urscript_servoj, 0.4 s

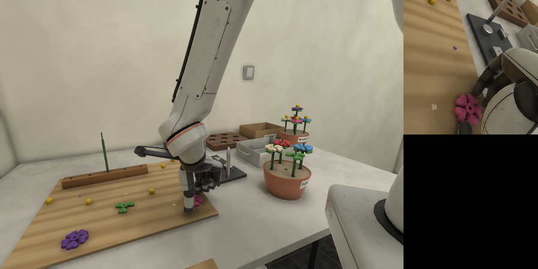R joints 3 30 128 -84 44 132, 506 -148 10, 0 0 -100, 16 -99 0, 31, tips 23 30 158, 23 103 159, 9 62 105, -14 57 94, -30 56 85. Torso joints 582. Base. Camera 290 298 365, 37 -89 -27, -92 -38 -1
servoj([0.0507, 0.5318, 2.2261, -1.4739, 0.7685, 2.3065])
rq_move(197)
set_thumb([0.023, 0.030, 0.158])
set_index([0.023, 0.103, 0.159])
set_middle([0.009, 0.062, 0.105])
set_ring([-0.014, 0.057, 0.094])
set_little([-0.030, 0.056, 0.085])
set_torso([0.582])
set_base([0.000, 0.000, 0.0000])

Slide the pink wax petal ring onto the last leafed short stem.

servoj([0.0506, 0.5347, 2.2265, -1.4764, 0.7666, 2.3103])
rq_move(208)
set_thumb([0.023, 0.035, 0.156])
set_index([0.023, 0.098, 0.157])
set_middle([0.009, 0.062, 0.102])
set_ring([-0.014, 0.057, 0.091])
set_little([-0.030, 0.056, 0.082])
